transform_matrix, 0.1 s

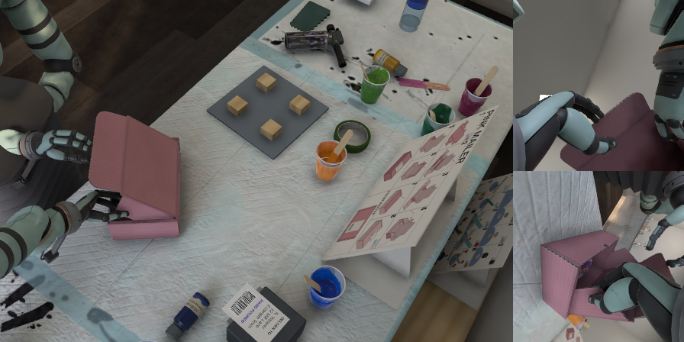R 417 -129 112, 87 20 -46, -28 95 -12, 0, tips 14 38 103, 19 48 107, 2 47 106. L 315 -43 181, 98 -3 -20, -20 0 -98, 36, tips 13 -15 104, 18 -63 105, 4 -64 105. Base. Camera 740 -642 1089, -6 57 -82, 98 17 5
right matrix: -0.416 -0.276 0.867 0.417 -0.226 0.954 0.195 -0.129 -0.881 -0.115 -0.459 0.112; gripper: 0.000; thumb: 0.014 0.038 0.103; index: 0.019 0.048 0.107; middle: 0.002 0.047 0.106
left matrix: -0.030 -0.205 0.978 0.315 -1.000 -0.002 -0.031 -0.043 0.008 -0.979 -0.204 0.181; gripper: 0.036; thumb: 0.013 -0.015 0.104; index: 0.018 -0.063 0.105; middle: 0.004 -0.064 0.105
base: 0.000 0.000 0.000

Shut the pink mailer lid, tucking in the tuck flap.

right matrix: -0.431 -0.226 0.873 0.419 -0.234 0.963 0.134 -0.125 -0.871 -0.147 -0.468 0.111; thumb: 0.019 0.069 0.081; index: 0.016 0.023 0.094; middle: 0.003 0.039 0.102
left matrix: -0.028 -0.205 0.978 0.316 -1.000 -0.002 -0.029 -0.036 0.008 -0.979 -0.205 0.180; middle: 0.004 -0.064 0.106
